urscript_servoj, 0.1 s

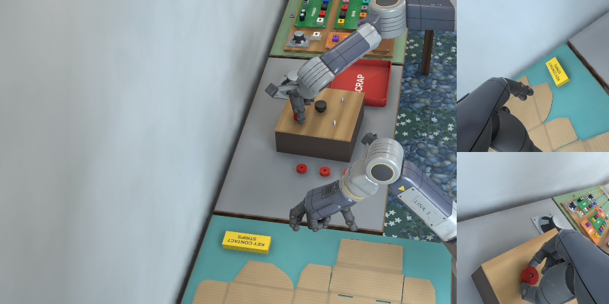R joints 0 85 -87 54 52 -108 117, 602 -74 98, 1 0 -100, 38 -93 0, 13, tips 15 27 124, 15 67 126, 7 43 74, -10 40 66, -21 40 59. L joints 61 56 -44 102 47 -98 8, 501 359 162, 0 0 -100, -100 0 0, 96, tips 15 12 123, 23 -106 124, 6 -106 125, -10 -40 66, -21 -39 60. Torso joints 512. Base. Camera 424 1342 1288, 19 -71 -67, -98 -17 -10
servoj([-0.0011, 1.4897, -1.5209, 0.9388, 0.8998, -1.8816, 2.0355]) # right
rq_move(220) # right
set_thumb([0.015, 0.027, 0.124]) # right
set_index([0.015, 0.067, 0.126]) # right
set_middle([0.007, 0.043, 0.074]) # right
set_ring([-0.010, 0.040, 0.066]) # right
set_little([-0.021, 0.040, 0.059]) # right
servoj([1.0609, 0.9784, -0.7628, 1.7787, 0.8200, -1.7095, 0.1371]) # left
rq_move(0) # left
set_thumb([0.015, 0.012, 0.123]) # left
set_index([0.023, -0.106, 0.124]) # left
set_middle([0.006, -0.106, 0.125]) # left
set_ring([-0.010, -0.040, 0.066]) # left
set_little([-0.021, -0.039, 0.060]) # left
set_torso([0.512])
set_base([0.000, 0.000, 0.0000])

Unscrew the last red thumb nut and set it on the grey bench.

servoj([0.0846, 1.5022, -1.5583, 1.0884, 0.8955, -1.7820, 1.8931]) # right
rq_move(255) # right
set_thumb([0.015, 0.030, 0.124]) # right
set_index([0.016, 0.061, 0.124]) # right
servoj([1.0603, 0.9797, -0.7618, 1.7800, 0.8212, -1.7114, 0.1385]) # left
set_ring([-0.010, -0.040, 0.067]) # left
set_little([-0.022, -0.039, 0.060]) # left
set_base([0.000, 0.000, 0.0001])
